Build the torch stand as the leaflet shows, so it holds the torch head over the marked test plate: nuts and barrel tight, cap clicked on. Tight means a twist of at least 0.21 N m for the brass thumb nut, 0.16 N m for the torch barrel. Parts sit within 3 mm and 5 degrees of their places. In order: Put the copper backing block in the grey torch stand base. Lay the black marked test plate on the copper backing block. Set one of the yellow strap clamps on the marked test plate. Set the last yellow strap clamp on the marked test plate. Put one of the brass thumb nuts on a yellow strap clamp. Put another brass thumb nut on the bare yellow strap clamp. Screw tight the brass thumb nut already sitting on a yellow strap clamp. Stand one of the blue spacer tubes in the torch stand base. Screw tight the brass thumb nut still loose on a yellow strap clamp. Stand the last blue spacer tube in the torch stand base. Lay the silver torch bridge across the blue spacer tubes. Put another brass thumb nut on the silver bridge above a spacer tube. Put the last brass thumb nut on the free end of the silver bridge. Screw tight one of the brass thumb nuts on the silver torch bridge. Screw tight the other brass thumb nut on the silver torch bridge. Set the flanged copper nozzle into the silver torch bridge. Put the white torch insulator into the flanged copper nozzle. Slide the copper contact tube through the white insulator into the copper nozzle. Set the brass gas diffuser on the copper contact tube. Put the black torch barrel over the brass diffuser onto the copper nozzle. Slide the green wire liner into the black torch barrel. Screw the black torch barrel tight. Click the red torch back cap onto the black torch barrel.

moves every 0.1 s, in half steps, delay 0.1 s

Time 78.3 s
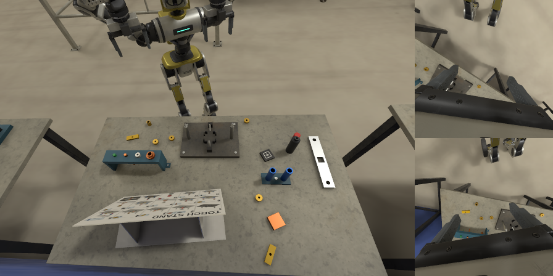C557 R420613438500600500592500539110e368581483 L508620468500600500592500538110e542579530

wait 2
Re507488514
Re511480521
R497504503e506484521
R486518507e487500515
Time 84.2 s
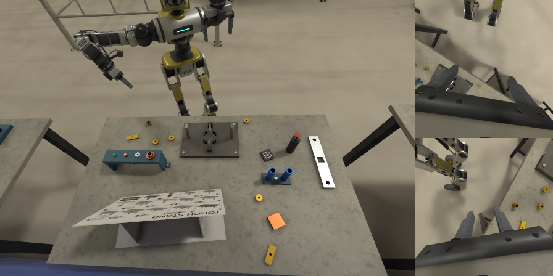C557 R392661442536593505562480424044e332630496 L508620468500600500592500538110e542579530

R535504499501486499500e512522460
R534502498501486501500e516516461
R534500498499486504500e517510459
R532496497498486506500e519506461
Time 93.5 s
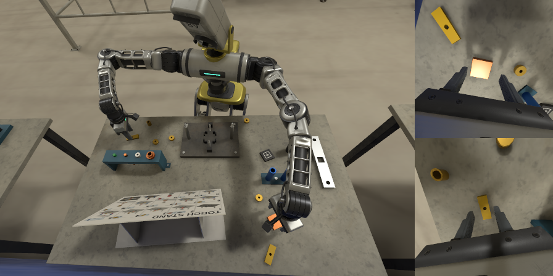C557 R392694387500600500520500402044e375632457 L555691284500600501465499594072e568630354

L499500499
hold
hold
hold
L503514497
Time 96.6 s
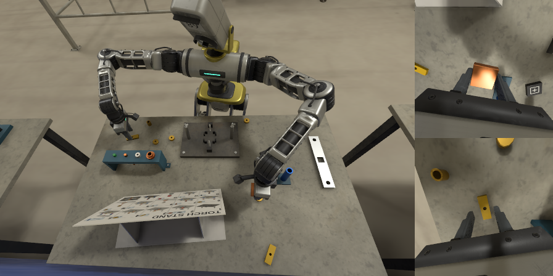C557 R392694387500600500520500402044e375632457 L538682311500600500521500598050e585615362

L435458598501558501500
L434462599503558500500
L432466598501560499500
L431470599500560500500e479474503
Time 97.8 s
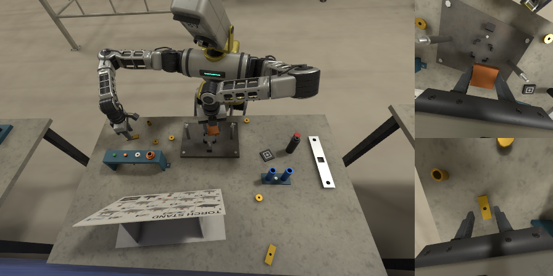C557 R392694387500600500520500402044e375632457 L498669371500600499599500510050e568601364

L483582525501514501500
L495564509
L499538501
L500516500
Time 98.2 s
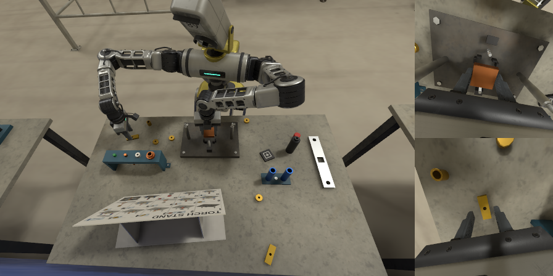C557 R392694387500600500521500402044e375632457 L493685378500600500600500496050e559606360

hold
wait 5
L501508499500502500500
L503518500
L501528501
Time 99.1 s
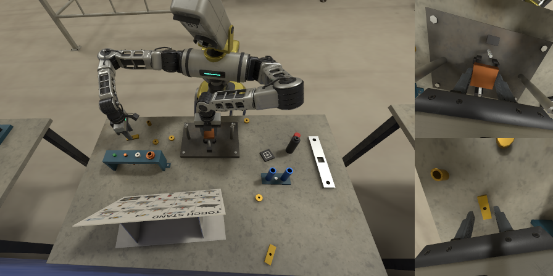C557 R392694387500600500520500402044e375632457 L493687378500600500600500496050e559607359

L501532501
L500528500
L500522500
L500510500
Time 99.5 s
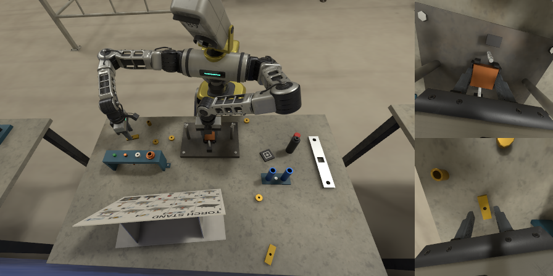C557 R392694387500600500520500402044e375632457 L494693378500600500600500496050e557611358

L500502500
hold
hold
L500502500500500500510
hold
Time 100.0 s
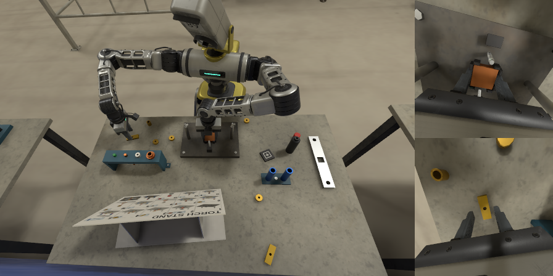C557 R392694387500600500520500402044e375632457 L494695378500600500600500495050e557611358

hold
hold
L500490500
L500476500
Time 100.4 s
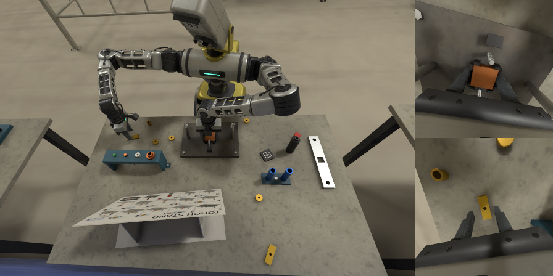C557 R392694387500600500520500402044e375632457 L494695378500600501600500496060e557612358

L503450497e515470513
L509422492500498500500
L524412476500494500512
L547428450500490500500
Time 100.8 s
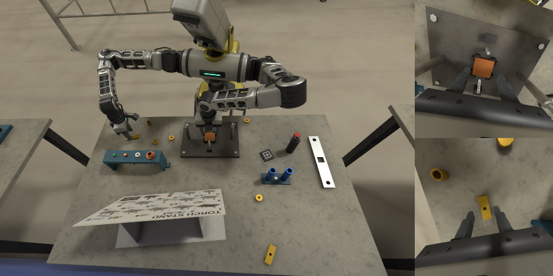C557 R392694387500600500521500402044e375632457 L494685378500600500600500496060e561606360

L565454432500486500500
L577480422500484500500e588508519
L587502425499482499500
L597518439499482499500
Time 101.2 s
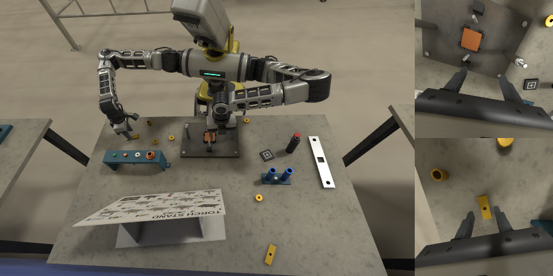C557 R392693387500600500521500402044e375632457 L509674362499600500600501507072e578605364

L605528457500480497500
L609536471500480500500
L609542482500482500500e590540550
L609546492499484499500
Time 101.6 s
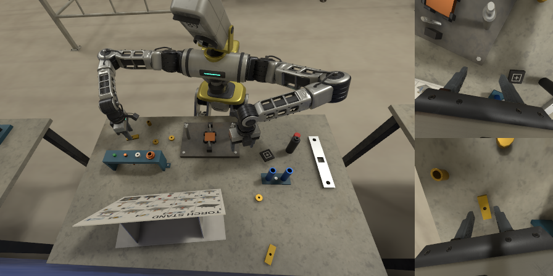C557 R392694387500600500521500402044e375632457 L529679354499600500598501520072e599613370

L603546498499484499500
L598546504501484499500
L581538505501486499500
L557528505
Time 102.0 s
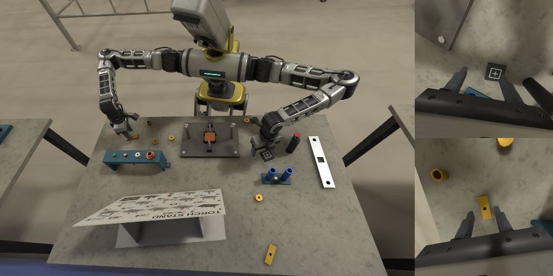C557 R392694387500600500520500402044e375632457 L551689353499600500595501532072e616623384

L531516504499496499500
L513506501
hold
hold
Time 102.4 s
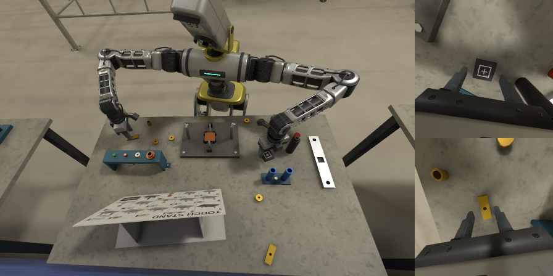C557 R392694387500600500520500402044e375632457 L559693354500600500594501535072e621628390

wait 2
L500512500
L501526499
L503532500
L500528500
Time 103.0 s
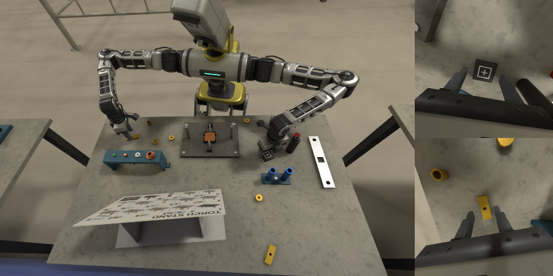C557 R392694387500600500521500402044e375632457 L560696354500600500594500535072e621629390

L499518501
L500506500
hold
L500500500500500500460
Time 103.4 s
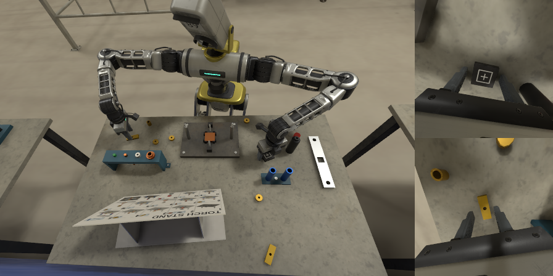C557 R392694387500600500521500402044e375632457 L560700354500600500594500535072e621630389

L500500500500500500460
L500500500500500500460
L500500500500500500490
L500500500500500500490
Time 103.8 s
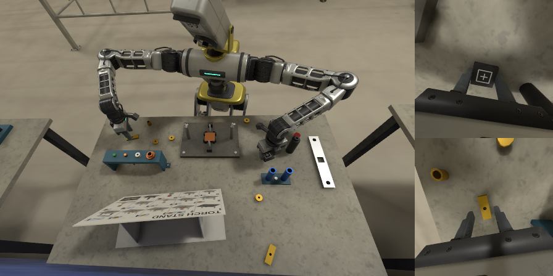C557 R392694387500600500521500402044e375632457 L560700354500600500594500535049e621630389

L500500500500500500490
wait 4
L500484500
L496464499
L476436497500504500500
L454416494500508500500
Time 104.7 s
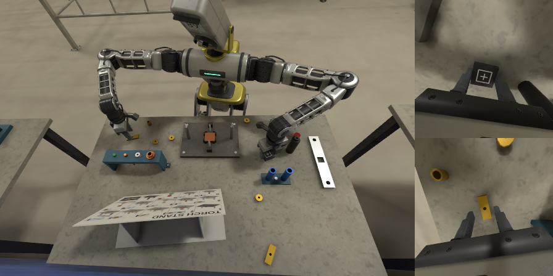C557 R392694387500600500520500402044e375632457 L559696354500600500593500535050e621629389

L427418492501512499500
L406434489501514499500
L393448491500516500500
L389454498499516501500
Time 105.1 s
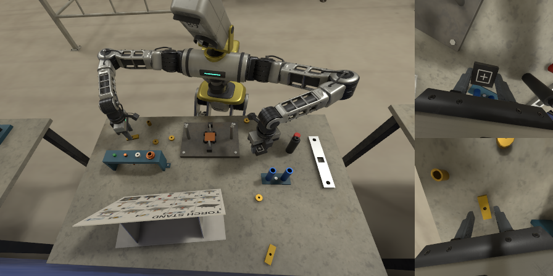C557 R392693387500600500520500402044e375632457 L548682352500600500596500529050e611620379

L387462513499518501500e407452448
L388470527501518501500e405456456
L394480545501518501500e409464465
L402492563499518501500e412472473
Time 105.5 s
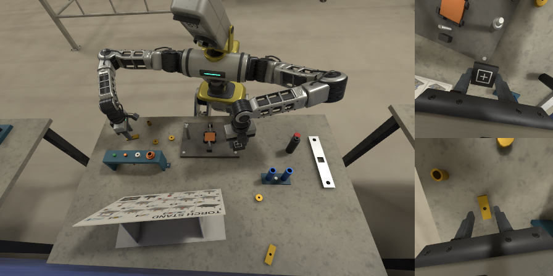C557 R392694387500600500520500402044e375632457 L521672354501600500599499515050e591610367

L410504578499518501500e412476479
L417514582500518500500e412482481
L431534572501516501500e414498483
L446554559501512501500e427510483
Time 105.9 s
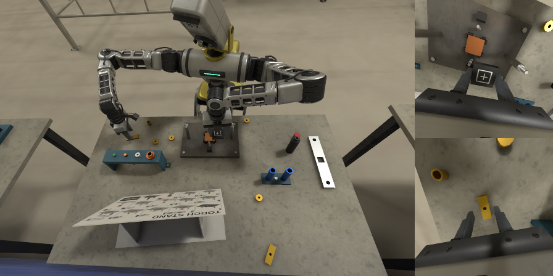C557 R392693387500600500521500402044e375632457 L501673370501600500600499502050e571604362

L470554534
L488542513499504501500
L499522501
L500508500500500500500
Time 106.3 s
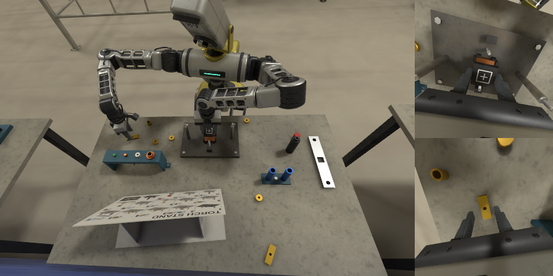C557 R392694387500600500521500402044e375632457 L494683378500600500600500496050e560607360

L500500500
hold
hold
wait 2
L501508499
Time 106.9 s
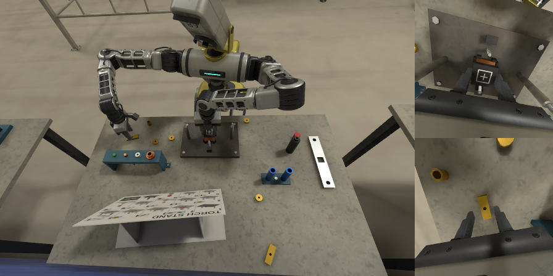C557 R392694387500600500521500402044e375632457 L494684378500600500600500496050e560607359

L501518499
L501524499
L500522500
L500520500
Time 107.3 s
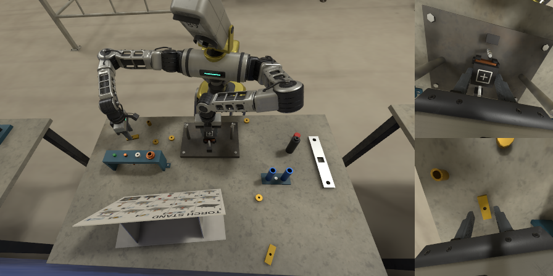C557 R392694387500600500520500402044e375632457 L494688378500600500600500496050e559609359

L500516500
L500508500
hold
hold
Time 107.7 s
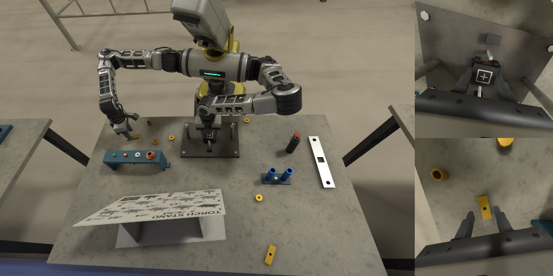C557 R392694387500600500520500402044e375632457 L494691378500600500600500496050e558611358

L500500500500500500510
hold
hold
hold
L500490500
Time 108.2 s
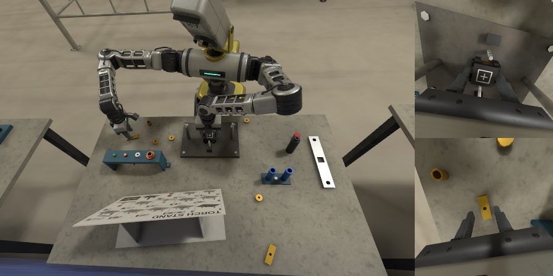C557 R392694387500600500520500402044e375632457 L494691378500600500600500496060e558611358

L501470499
L508446485501484501500
L517426462504460501500e548468518
L529428434509434502484e562472520
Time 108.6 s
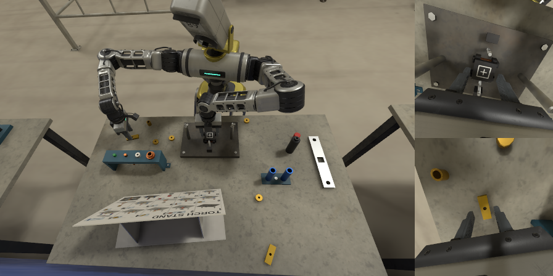C557 R392694387500600500520500402044e375632457 L494685377500600500600500500060e561608359

L538446411511414502500e568488517
L545464398512400505500e569500516
L546472394510396506500e561504516
L546476391508396509500e553506515
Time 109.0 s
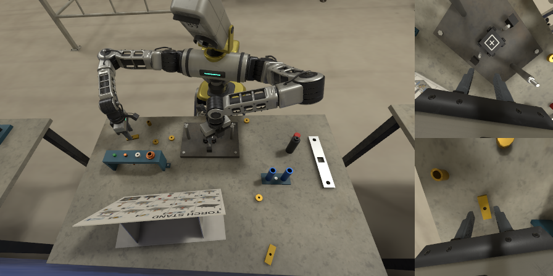C557 R392694387500600500521500402044e375632457 L502673359495600506582500557044e575605363

L547480387506396511500e546508514
L548488382505400515500e540510512
L548496379503408518500
L548504377498416520500
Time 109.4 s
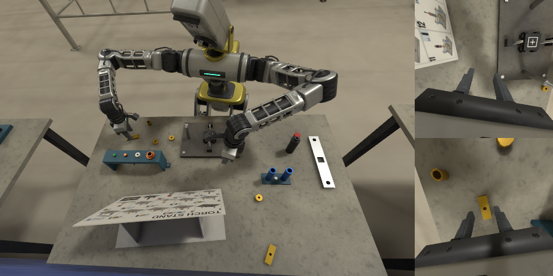C557 R392694387500600500521500402044e375632457 L510668338484599505528500596044e585607366

L549514375494422522500
L549522375491430522500
L548528377490438523500
L548534377484446524500e505530491
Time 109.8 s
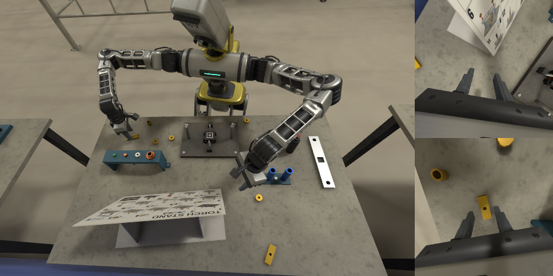C557 R392694387500600500520500402044e375632457 L522671309469594487462500592044e591613366

L548540379481452521500
L546544381480456520500
L545550382477460520500
L544550384476466519500
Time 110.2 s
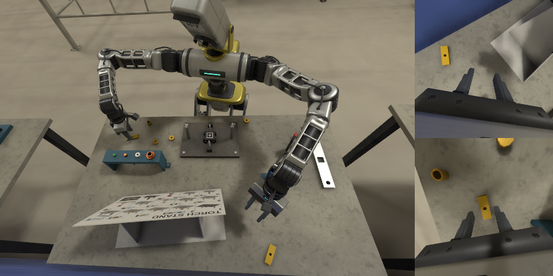C557 R392694387500600500520500402044e375632457 L533679282463586465430499572044e590620363

L544548390475468516500
L537542407478472513500
L524530436484480510500
L511516464489490504500
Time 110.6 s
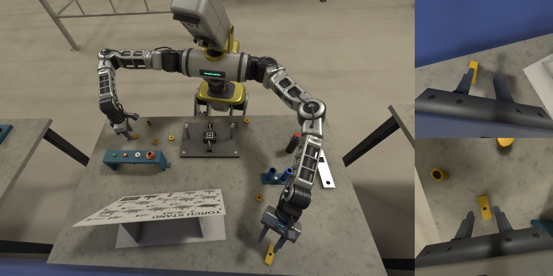C557 R392694387500600500521500402044e375632457 L542689260464574443415499552044e584633358

L500506484
hold
hold
hold
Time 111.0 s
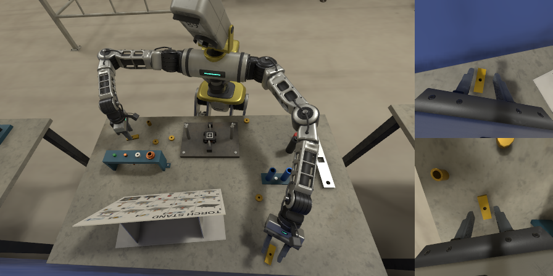C557 R392694387500600500520500402044e375632457 L544691255466571438412500548044e581636357

hold
hold
L501514499
L504528496
L504536496
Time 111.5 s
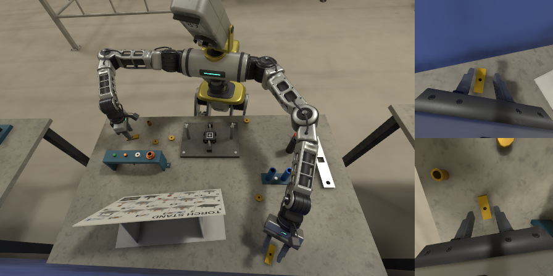C557 R392694387500600500520500402044e375632457 L544693255466571438413500549044e581637357

L501530499
L500518500
L500508500
hold
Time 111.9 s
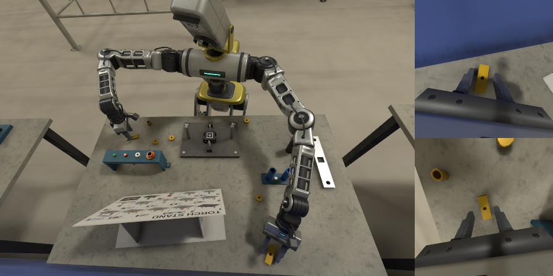C557 R392694387500600500521500402044e375632457 L544698254466571438413500549044e579641356

hold
L500500500500500500460
L500500500500500500460
L500500500500500500460
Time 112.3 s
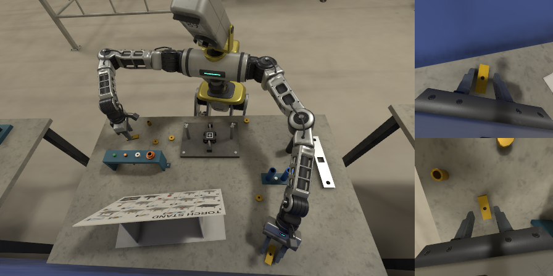C557 R392694387500600500521500402044e375632457 L544698254466571438413500549026e579642356

L500500500500500500490
L500500500500500500490
L500500500500500500490
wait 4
L499484501
L494464510500508500500
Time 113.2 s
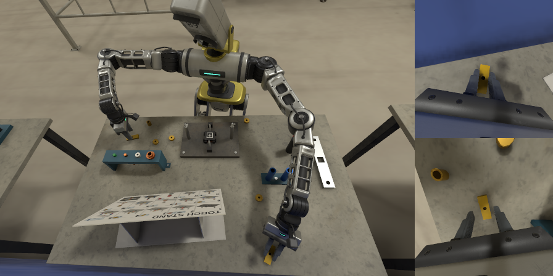C557 R392694387500600500520500402044e375632457 L544698254466571438413500549021e579642356

L476444540500528500500
L458438572501550501500
L445444598501566501500
L438454613500576500500
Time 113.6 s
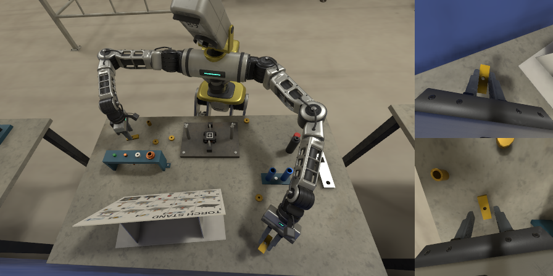C557 R392694387500600500520500402044e375632457 L538687265452571449427500569021e587636359

L434460620500580500500e532492518
L435462622501582501500e516492512
L437464623501582501500
L440468626501582501500
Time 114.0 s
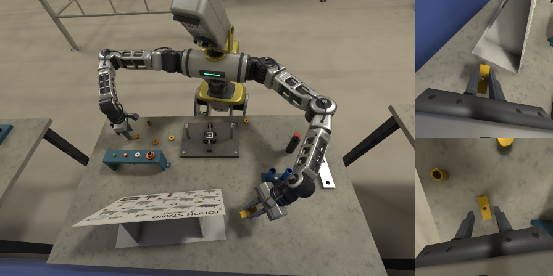C557 R392694387500600500521500402044e375632457 L527679287433571478470500595021e595634363

L441472627501584501500
L441478627500584500500
L444484627500584500500
L447488627501586501500e455494479
